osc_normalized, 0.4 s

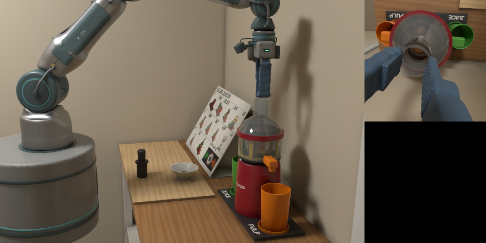R 564 -362 366, -2 -4 -100, 53 85 -5, 30. Camera -262 -1336 610, 48 84 -25, 87 -50 0

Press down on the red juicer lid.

[-0.009, -0.009, -0.051, -0.003, -0.002, 0.000, 0.33]
